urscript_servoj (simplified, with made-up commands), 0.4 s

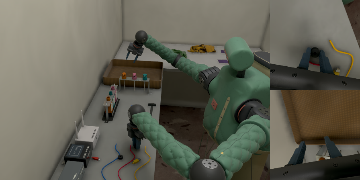R joints -15 76 50 125 72 -116 -52, 504 -673 206, 30 -30 -91, -87 32 -39, 52. L joints 100 36 -98 117 -84 84 103, 648 42 19, 0 0 -100, -38 92 0, 24. Torso joints 477. Camera 916 1032 948, -22 -84 -50, -97 25 0
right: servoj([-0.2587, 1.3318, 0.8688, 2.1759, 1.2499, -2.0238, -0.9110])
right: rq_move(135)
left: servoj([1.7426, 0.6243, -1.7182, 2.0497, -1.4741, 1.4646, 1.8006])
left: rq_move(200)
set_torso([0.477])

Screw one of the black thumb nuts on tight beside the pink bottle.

left: servoj([1.7599, 0.6274, -1.6972, 2.0487, -1.4464, 1.4791, 1.8056])
left: rq_move(255)
